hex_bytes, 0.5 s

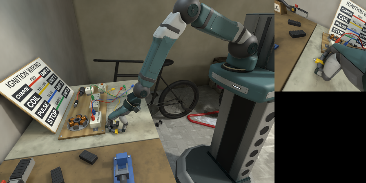R -121 510 547, -5 96 -29, -99 -2 12, 2, tips 18 35 105, 18 60 107, 6 43 67. Base. Camera 1327, -2 47 88, 100 5 0

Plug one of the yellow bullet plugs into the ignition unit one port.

81B8067FD6EAB0DAA7F608067E28087FE82880C800809831800800800
